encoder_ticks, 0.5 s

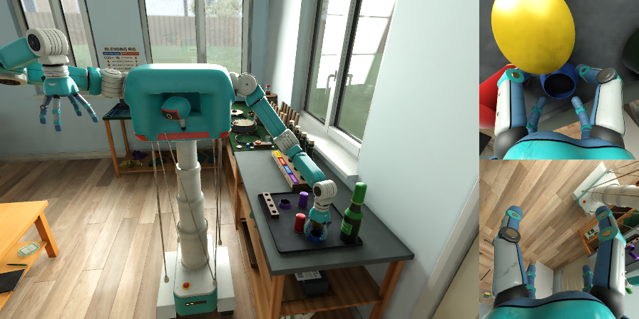R joints 82 81 -51 116 -68 105 148, 367 -317 548, 0 0 -100, 0 100 0, 126, tips 0 -73 123, 72 0 123, 0 72 123, -72 0 123. L joints 16 36 -3 54 -142 75 85, 393 540 34, -1 -1 -100, -17 99 -1, 67, tips 0 41 123, 40 0 123, 0 -40 123, -40 0 123. Torso joints 584. Base. Camera 1194 75 793, -89 14 -44, 15 99 2
2985,2972,1462,3372,1277,3246,3735,126,0,-73,123,72,0,123,0,72,123,-72,0,123,2231,2455,2015,2664,428,2902,3020,67,0,41,123,40,0,123,0,-40,123,-40,0,123,584,0,0,2048

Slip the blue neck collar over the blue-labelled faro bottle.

2985,2972,1462,3372,1277,3246,3735,126,0,-73,123,72,0,123,0,72,123,-72,0,123,2233,2451,2013,2652,427,2891,3016,54,0,32,123,32,0,123,0,-33,123,-34,0,123,584,0,0,2048
